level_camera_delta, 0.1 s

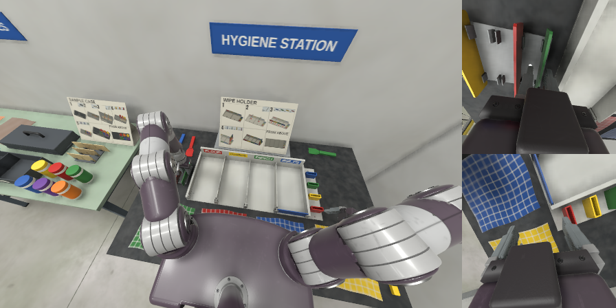R 436 740 148, -40 90 15, 36 0 93, 92. L -278 834 463, 0 100 -2, 99 0 -16, 25. Base. Camera 875, 0 82 58, 100 0 0

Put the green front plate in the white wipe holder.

R500500500 L499515500501500500500 B500500500
